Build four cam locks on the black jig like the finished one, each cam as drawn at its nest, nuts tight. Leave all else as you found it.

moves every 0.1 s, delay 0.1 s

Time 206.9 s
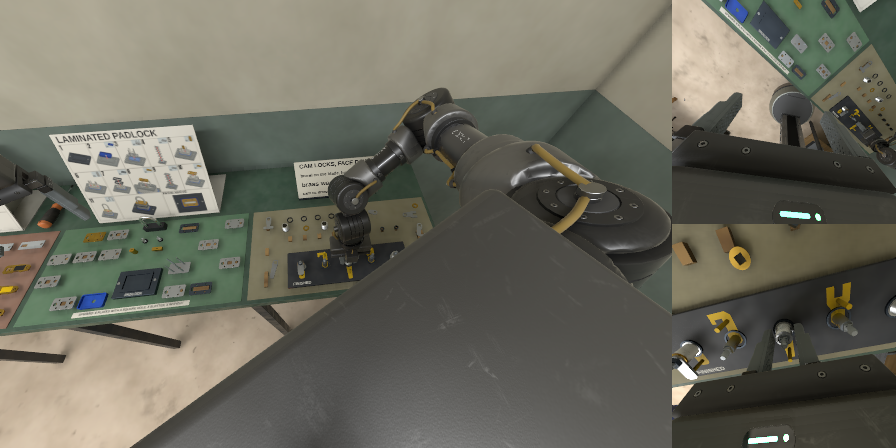C558 R512680333500600500599500512029e553580368 L383587304500600500581500558110e375502244 E464558

R500484500500500500503
R497477502e495481506
R492474505
R482481510
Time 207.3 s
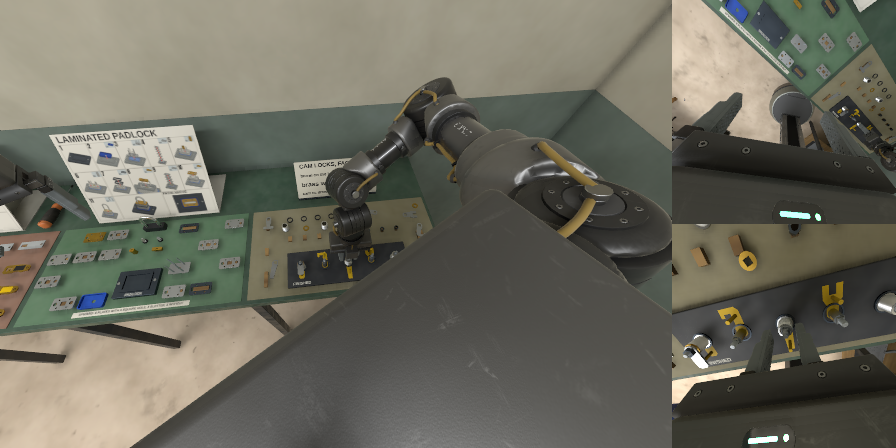C558 R511673334500600500599500512032e552575369 L383587304500600500581500558110e375502244 E464558

R472491516
R461497523
R453499528
R447500531
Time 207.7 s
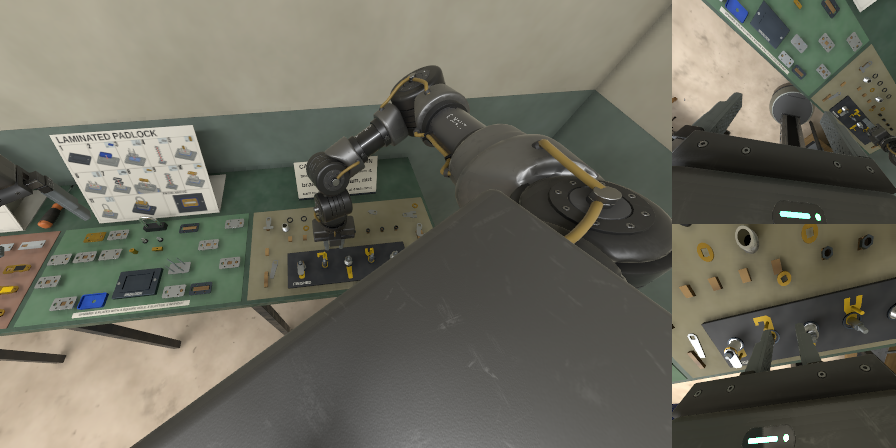C558 R498669342500600500599500512032e545570370 L383587304500600500581500558110e375502244 E464558

R447500532
R447500531e459495492
R449499530e459494490
R456499527
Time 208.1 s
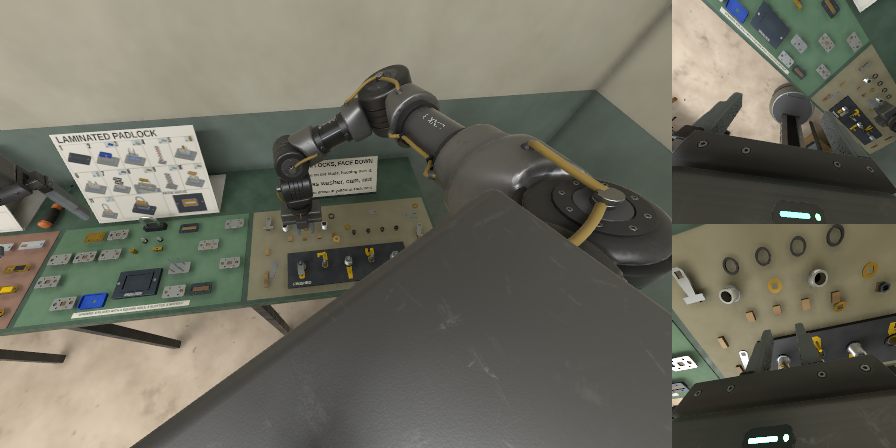C558 R475669355500600499599500512032e528569368 L383587304500600500581500558110e375502244 E464558

R463500523
R472506517
R479510513
R488513508
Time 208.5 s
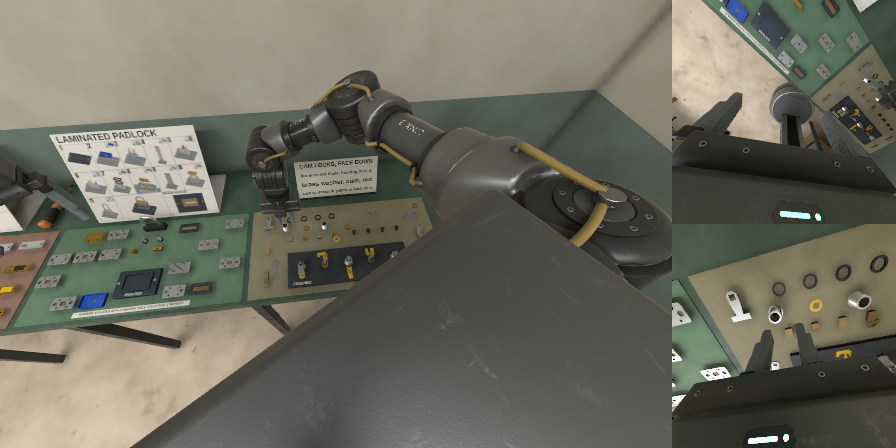C558 R461670364500600499599500512032e514569362 L383587304500600500581500558110e375502244 E464558

R495512504
hold
R501502500
R500500500
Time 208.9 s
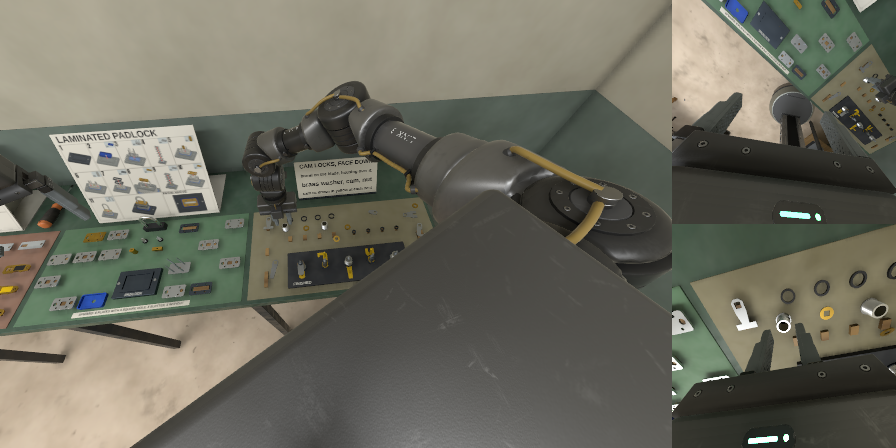C558 R458674365500600500599500512032e509572359 L383587304500600500581500558110e375502244 E464558

hold
R500501500
R500507500
R500513501
R500516501
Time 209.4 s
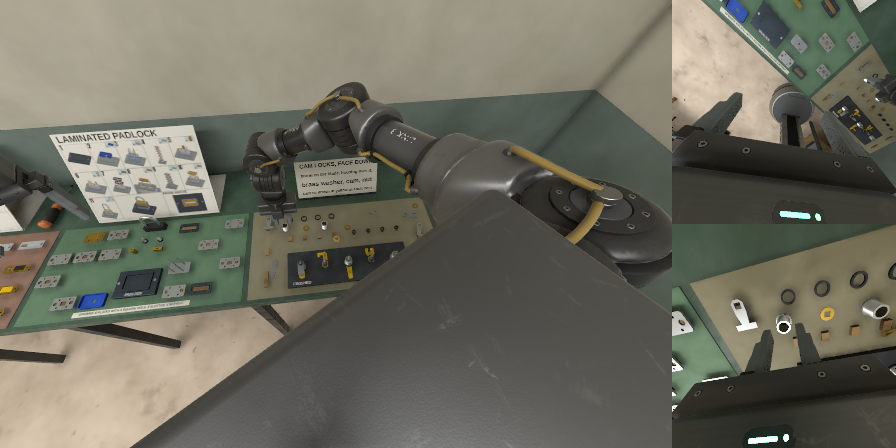C558 R458676366500600500599500512032e509574359 L383587304500600500581500558110e375502244 E464558

R500515500
R500511499
R500506500
R500503500
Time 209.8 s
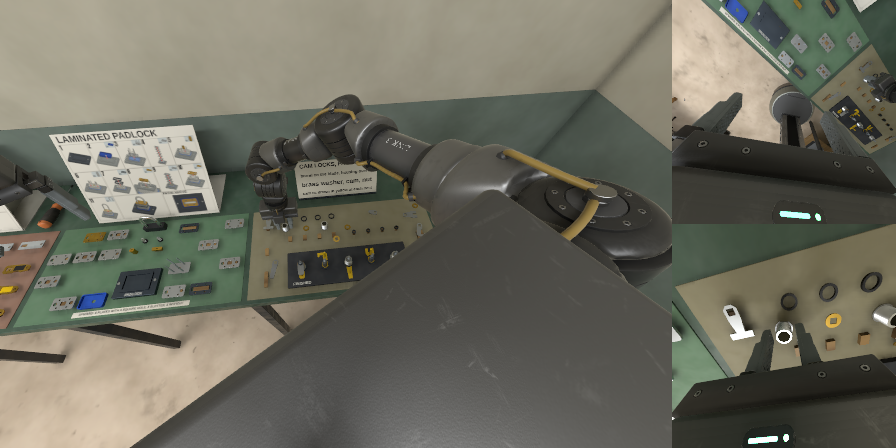C558 R458682366500600500599500512032e508577357 L383587304500600500581500558110e375502244 E464558

hold
hold
R501500500500500500468
hold
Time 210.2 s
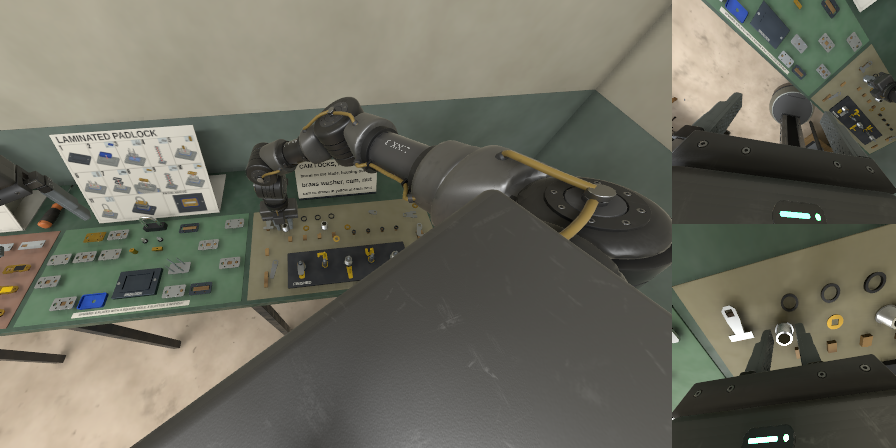C558 R458682366500600500599500512032e507578356 L383587304500600500581500558110e375502244 E464558

hold
hold
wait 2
R500493500
R500485500
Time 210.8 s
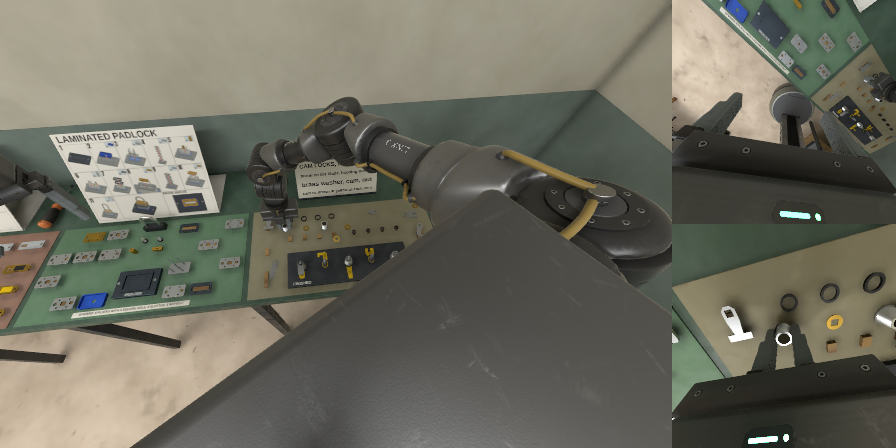C558 R458682366500600500599500512021e508577357 L383587304500600500581500558110e375502244 E464558

R500475500
R501468499
R505469495
R510476489
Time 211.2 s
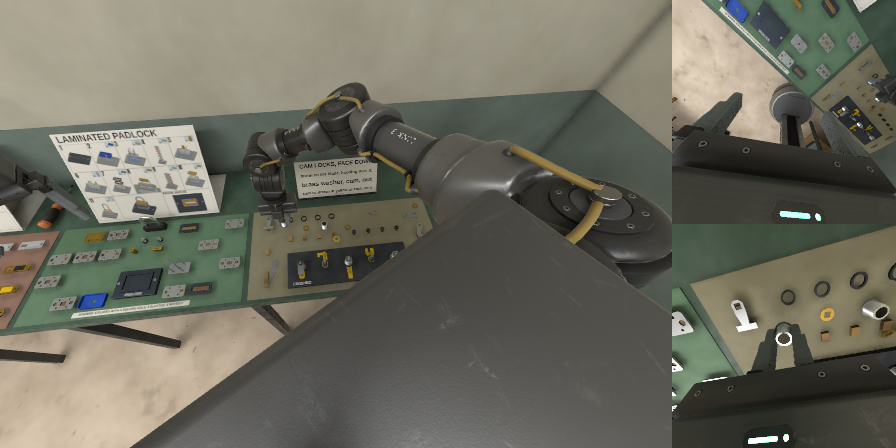C558 R458673366500600500599500512021e510571360 L383587304500600500581500558110e375502244 E464558

R518486482e519489511
R525495476e521495510
R533500468
R539500462
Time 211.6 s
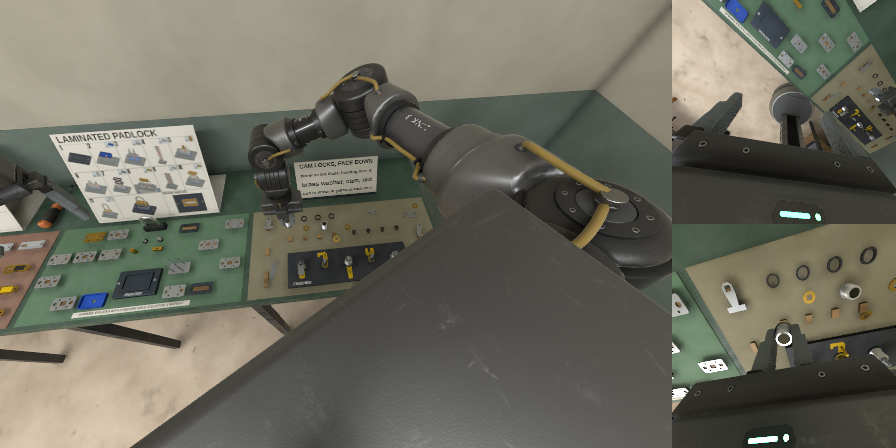C558 R466666359500600500599500512021e518567365 L383587304500600500581500558110e375502244 E464558

R542500459
R540500461
R535500465
R529500470e511504502
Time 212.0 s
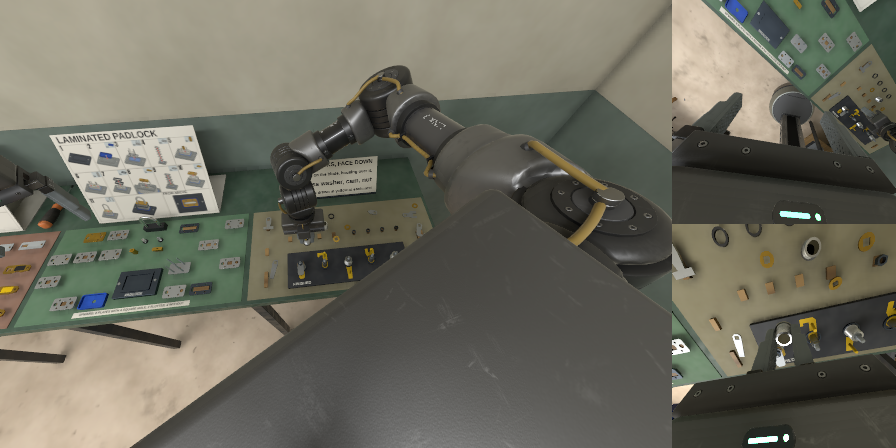C558 R482666342499600500599500511021e530569368 L383587304500600500581500558110e375502244 E464558

R522501478e506502501
R515501485
R510503490
R505504495
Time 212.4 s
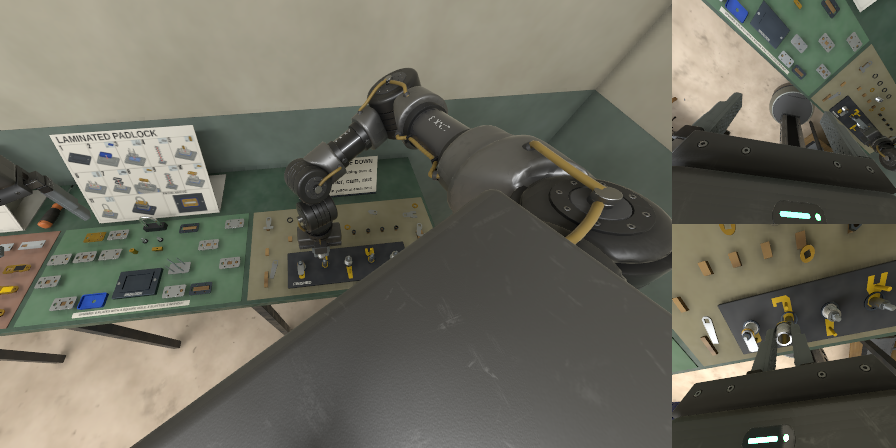C558 R492666332500600500599500512021e533571368 L383587304500600500581500558110e375502244 E464558

R502503498
hold
hold
hold
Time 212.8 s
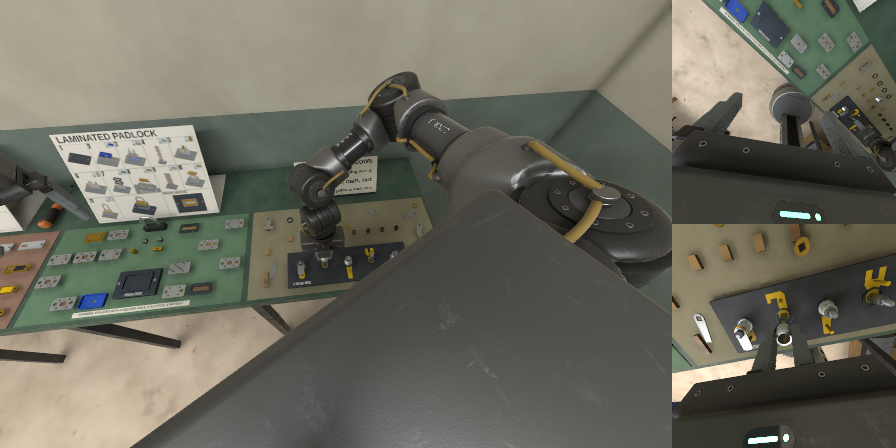C558 R494668331500600500599500512021e534572368 L383587304500600500581500558110e375502244 E464558

R500504500
R500508500
R501511500
R501511500
R500510500
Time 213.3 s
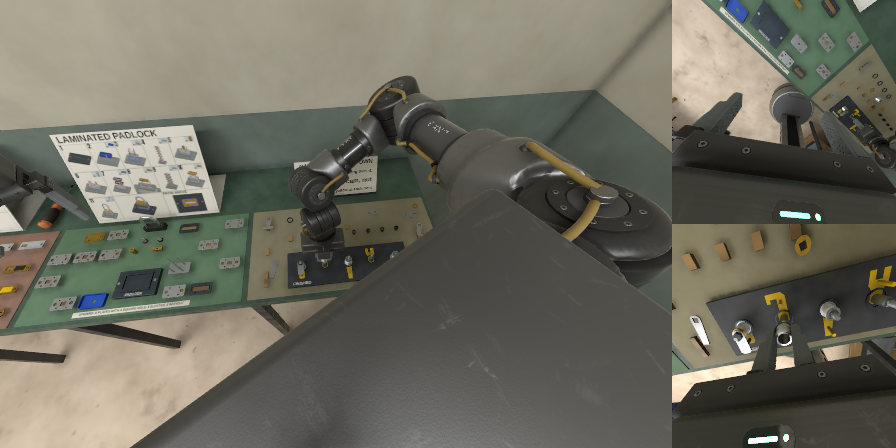C558 R494671331500600500599500512021e534575367 L383587304500600500581500558110e375502244 E464558

R500507500
R500504499
R500503500
hold
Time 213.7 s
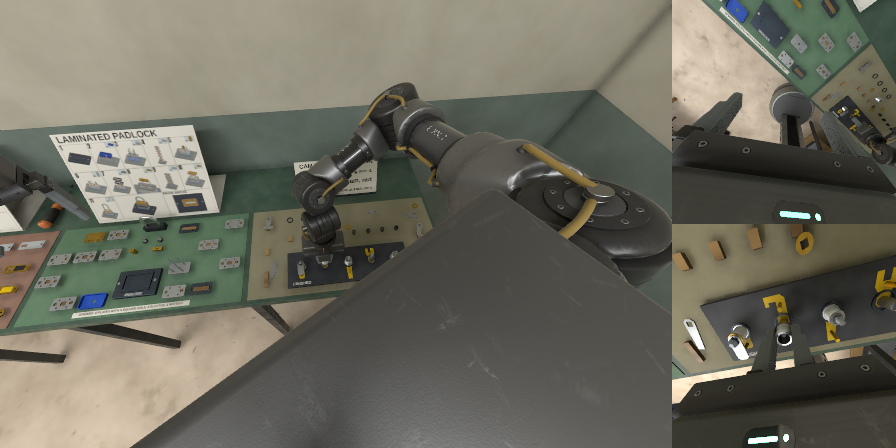C558 R494674331500600500599500512021e534577367 L383587304500600500581500558110e375502244 E464558

hold
hold
R500503500
R500507500
R500511499
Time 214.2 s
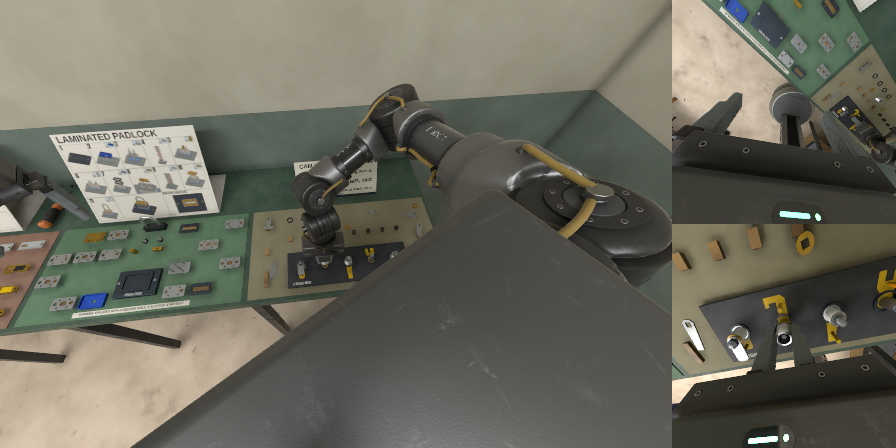C558 R494675331500600500599500512021e534577367 L383587304500600500581500558110e375502244 E464558

R500513499
R500510500
R500506500
hold
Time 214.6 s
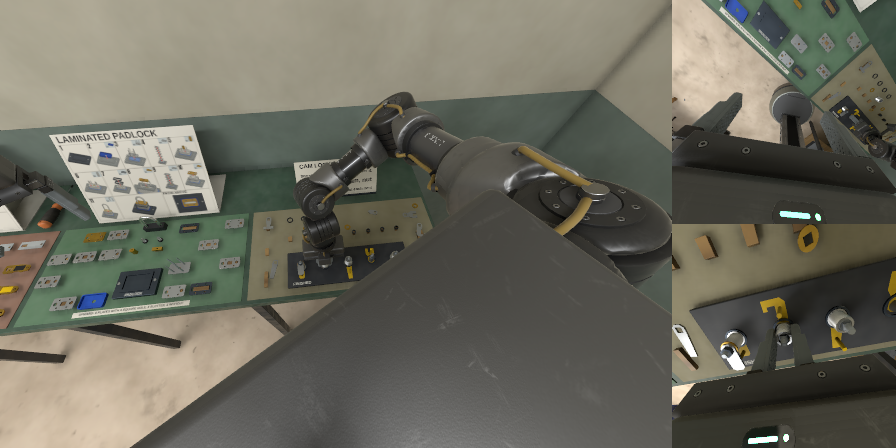C558 R494680331500600500599500512021e535581366 L383587304500600500581500558110e375502244 E464558

hold
R500501499500500500510
R500501500500500500508
hold
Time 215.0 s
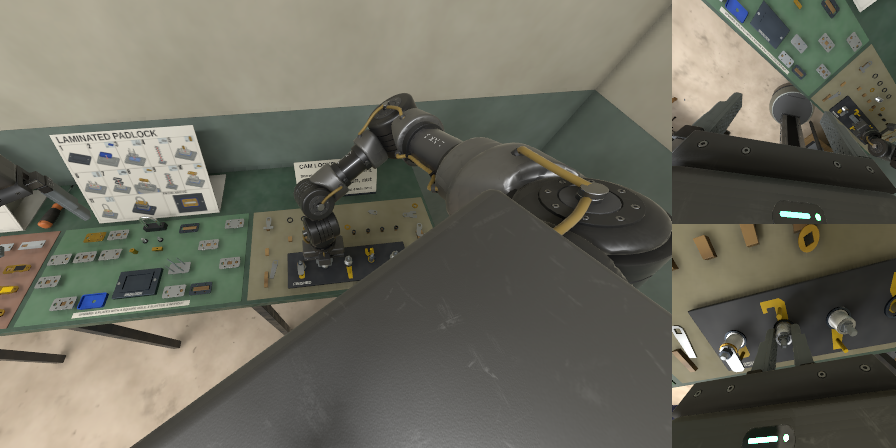C558 R494680331500600500599500512031e535581366 L383587304500600500581500558110e375502244 E464558

R500500500
hold
hold
R500492500
R500484500500500500503
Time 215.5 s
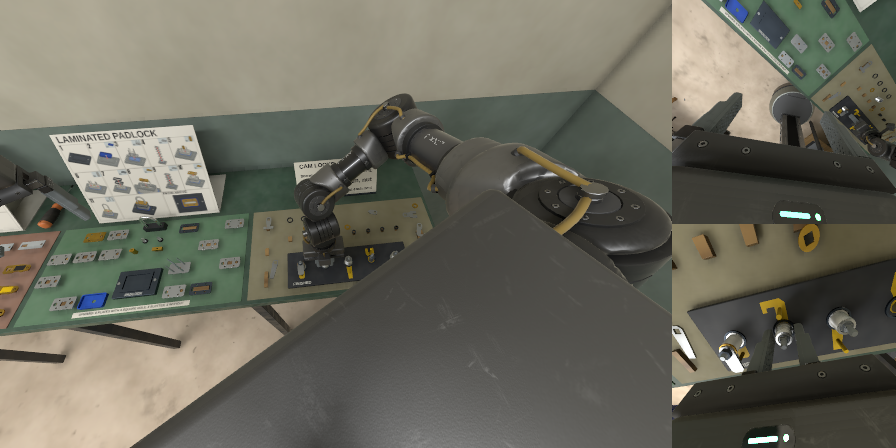C558 R494679331500600500599500512029e535581366 L383587304500600500581500558110e375502244 E464558

R500476504
R500474509
R499481520
R499490531e512483507
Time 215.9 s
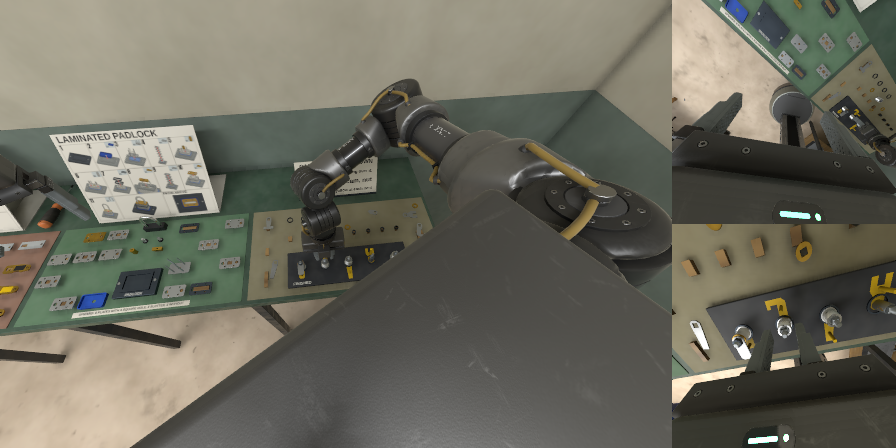C558 R494670334500600500599500512032e536575368 L383587304500600500581500558110e375502244 E464558

R499497544e515485506
R498499553e516488505
R498500552e513490504
R499501545
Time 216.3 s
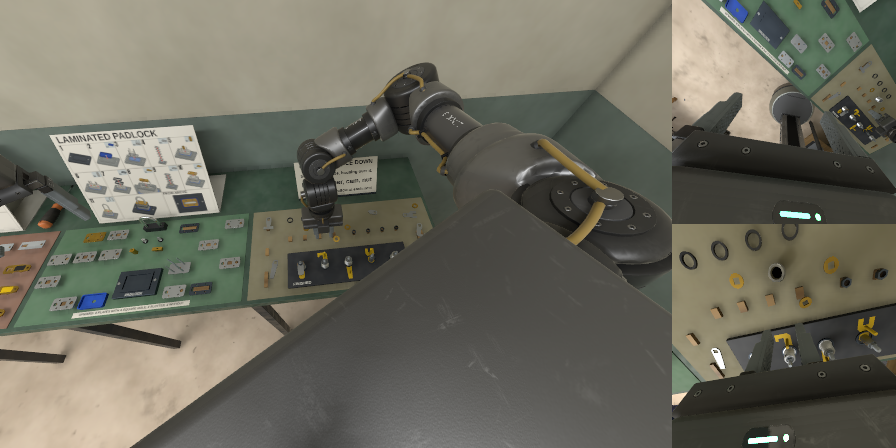C558 R493669353500600500599500512032e541569370 L383587304500600500581500558110e375502244 E464558

R499505535
R498509527
R499512515
R500512506
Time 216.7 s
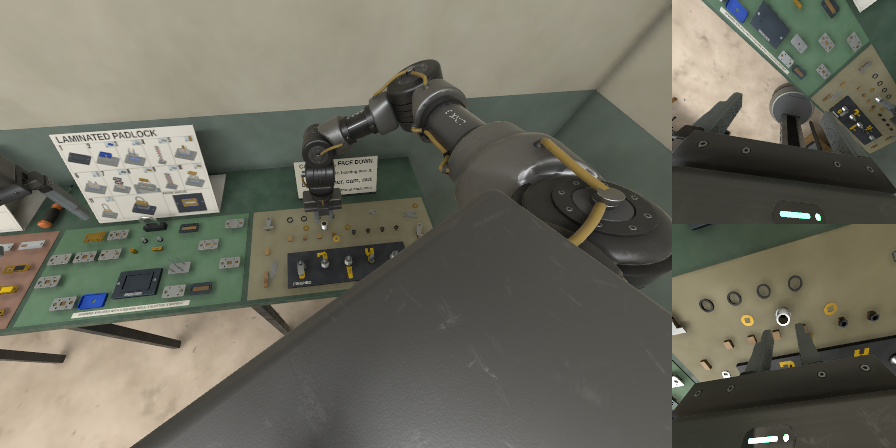C558 R492672367500600499599500512032e543568371 L383586304500600500581500558110e375502244 E464558

R501508500
hold
hold
hold
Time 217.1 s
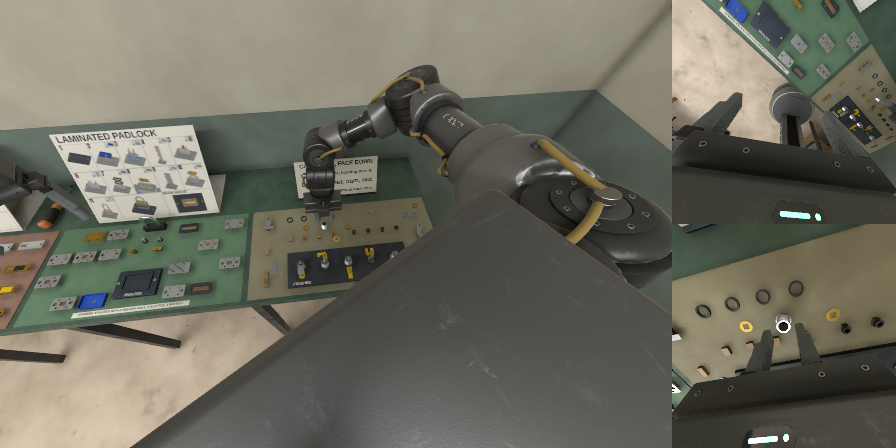C558 R492674367500600500599500512032e542570370 L383586304500600500581500558110e375502244 E464558

R499506501
R499513501
R500517500
R500515499
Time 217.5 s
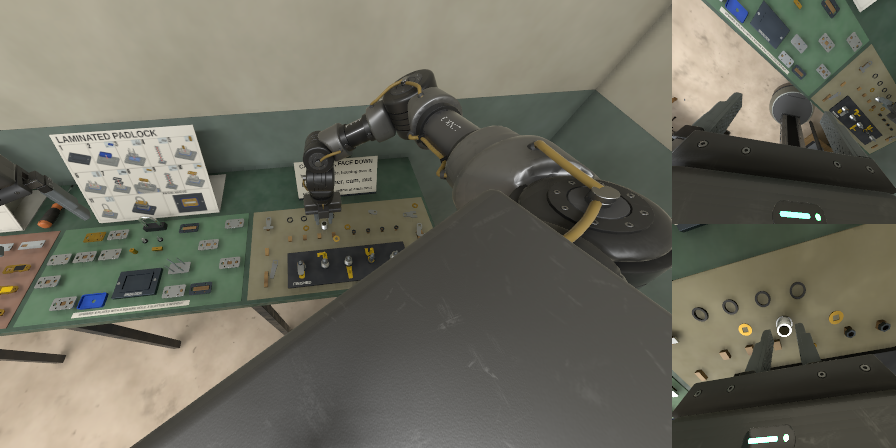C558 R492678368500600500599500512032e542572370 L383586304500600500581500558110e375502244 E464558

R500511499
R500507500
hold
hold
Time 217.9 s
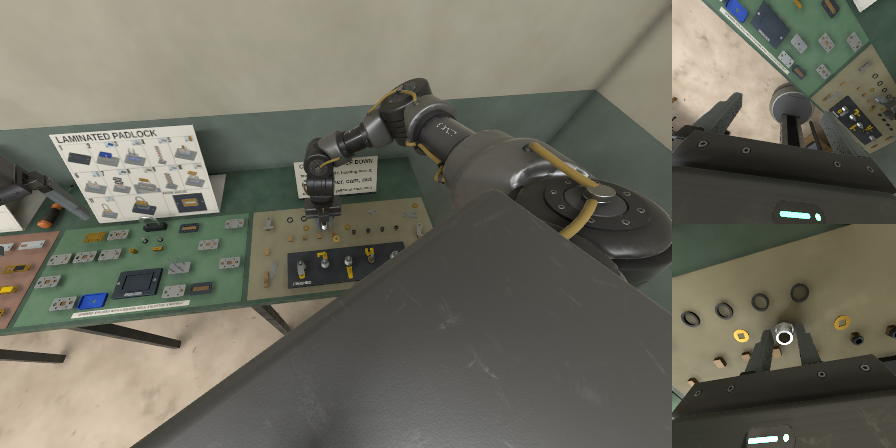C558 R492682368500600500599500512032e540575368 L383586304500600500581500558110e375502244 E464558

R501500500500500500468
hold
hold
hold
hold
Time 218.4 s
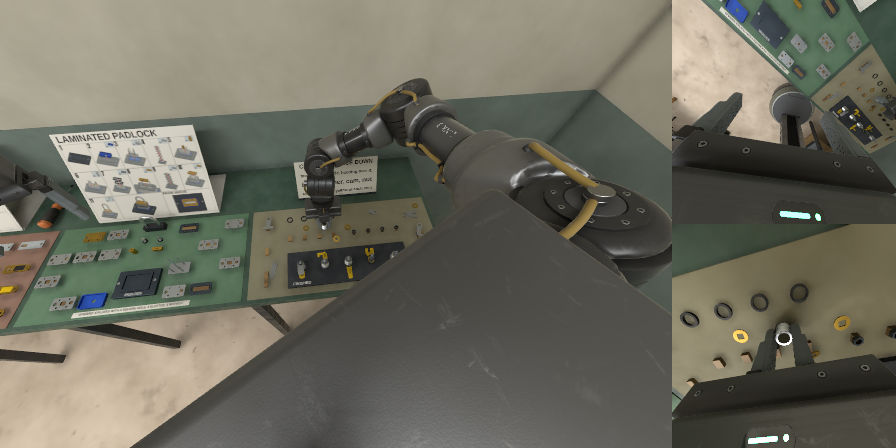C558 R492682368500600500599500512021e541575368 L383586304500600500581500558110e375502244 E464558

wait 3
R500493500
R500485500
R500475500
R500468498
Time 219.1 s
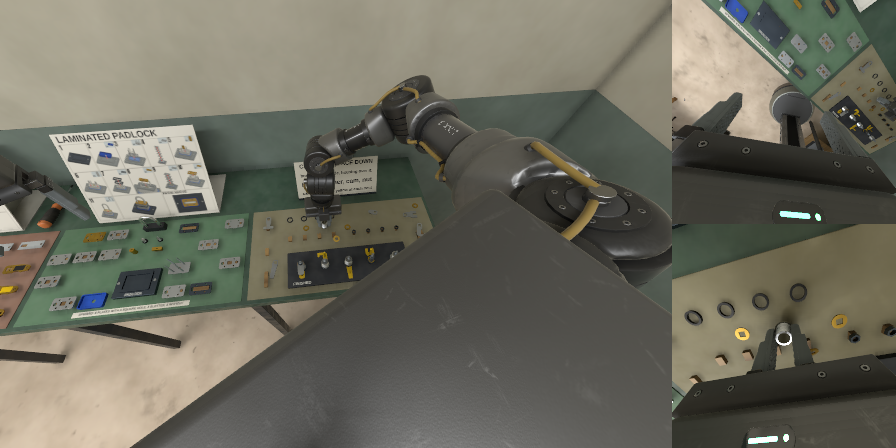C558 R492679368500600500599500512021e541573369 L383586304500600500581500558110e375502244 E464558

R505469495
R512476490500500500500e515482505
R520487483
R528495477
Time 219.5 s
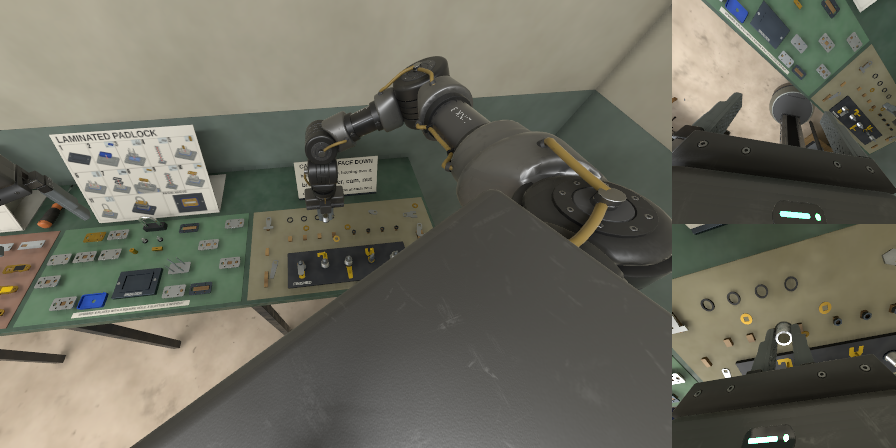C558 R495667366500600500599500512021e546566371 L383586304500600500581500558110e375502244 E464558

R536499470
R542500465
R544501463
R543500463e531503496
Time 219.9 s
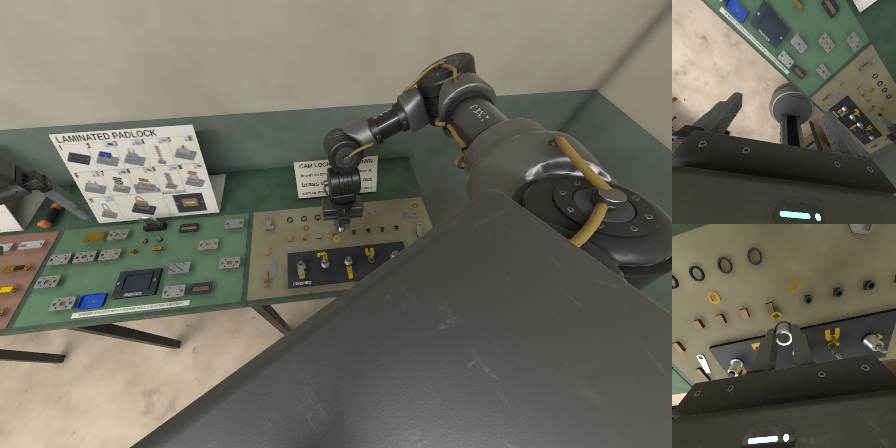C558 R509666353500600500599500512021e559566371 L383586304500600500581500558110e375502244 E464558

R539500467e527503495
R532500473e522503495
R524500480
R516501486
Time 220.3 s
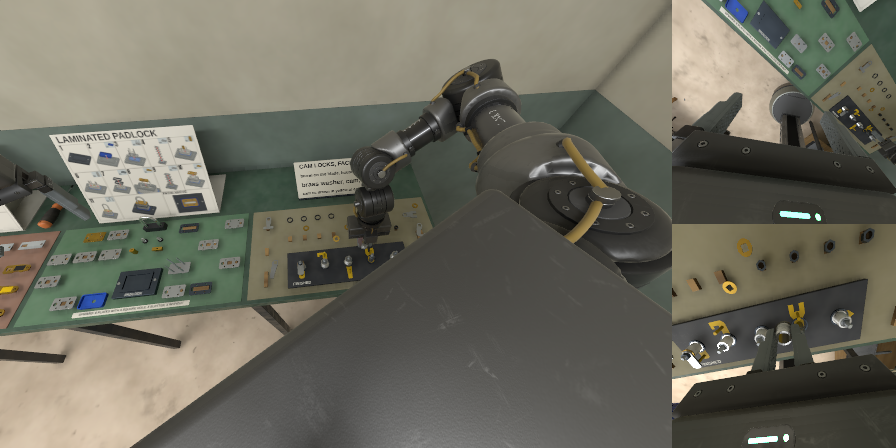C558 R527666339500600500599500512021e572568369 L383587304500600500581500558110e375502244 E464558

R511503491
R506504495
R502503498
hold
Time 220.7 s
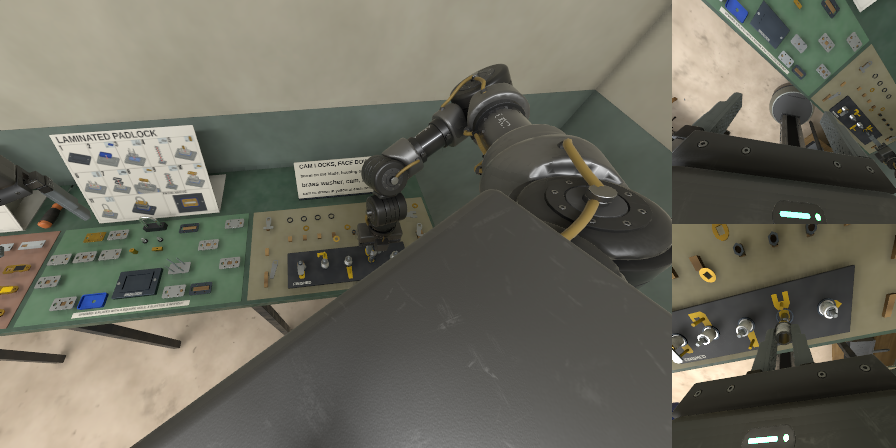C558 R531667335500600500599500512021e575569368 L383587304500600500581500558110e375502244 E464558

R500500500
hold
hold
R500504500
R500507500
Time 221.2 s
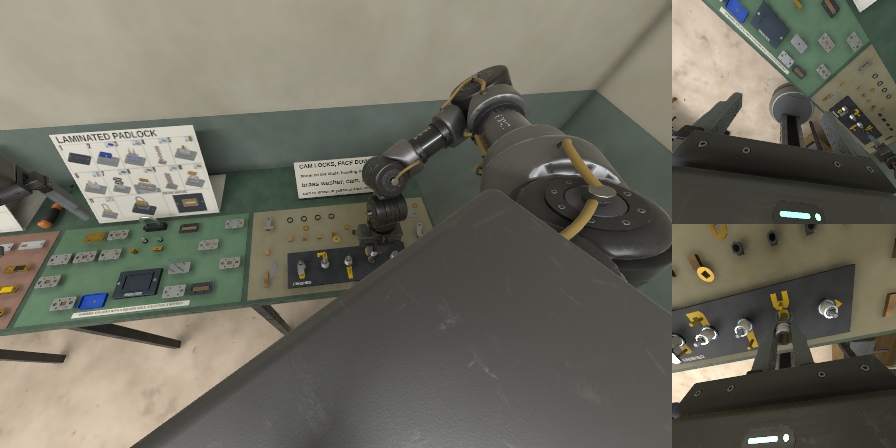C558 R531668335500600500599500512021e575569368 L383587304500600500581500558110e375502244 E464558

R500510500
R500512500
R500510500
R500506500
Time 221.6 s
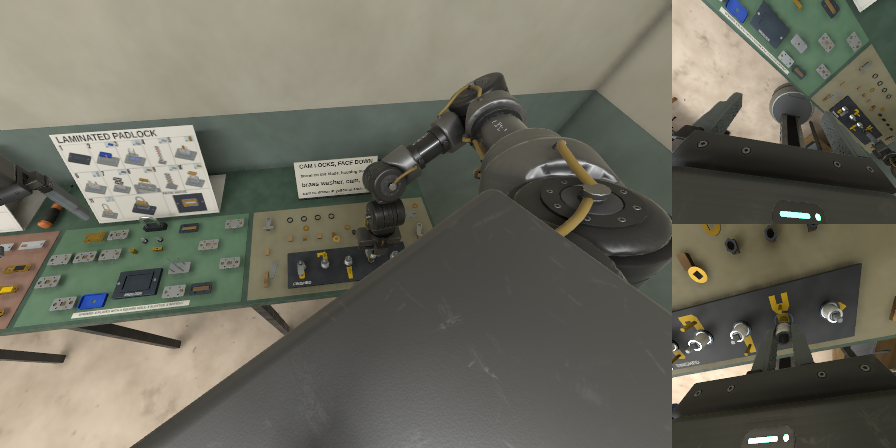C558 R531672335500600500599500512021e575572367 L383587304500600500581500558110e375502244 E464558

R500504499
R500504499
hold
hold
